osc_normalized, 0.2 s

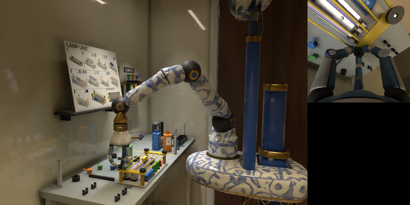R 447 341 79, 0 0 -100, -15 99 0, 20, tips 0 -18 146, 17 8 146, -15 9 146. Base. Camera -34 1228 430, 35 -93 -8, -94 -35 0

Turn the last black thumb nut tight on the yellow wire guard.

[0.000, 0.000, 0.000, -0.005, 0.004, -0.662, 0.92, 0.000, 0.000, 0.000, 0.000, 0.000, 0.000, 0.000, 0.000, 0.000, 0.000, 0.000, 0.000]
